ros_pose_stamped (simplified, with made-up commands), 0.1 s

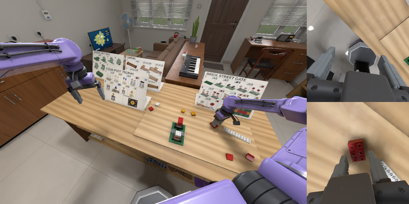R 414 -561 51, 0 0 -100, 13 -99 0, 45. L 560 177 335, 0 0 -100, 0 -100 0, 94. Base. Camera 129 -21 672, 69 -18 -70, -25 -97 0
right_pose: {position: {x: 0.4143, y: -0.5610, z: 0.0506}, orientation: {x: -0.998, y: -0.066, z: 0.000, w: 0.002}}
right_gripper: {position: 0.0446}
left_pose: {position: {x: 0.5598, y: 0.1774, z: 0.3347}, orientation: {x: -1.000, y: 0.000, z: 0.000, w: 0.000}}
left_gripper: {position: 0.0940}
base: {forward: 0.0000, left: 0.0000, turn_left: 0.000}

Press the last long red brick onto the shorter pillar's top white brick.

right_pose: {position: {x: 0.4144, y: -0.5611, z: 0.0283}, orientation: {x: -0.998, y: -0.064, z: -0.002, w: 0.001}}
left_pose: {position: {x: 0.5599, y: 0.1776, z: 0.3345}, orientation: {x: -1.000, y: 0.000, z: 0.000, w: 0.000}}
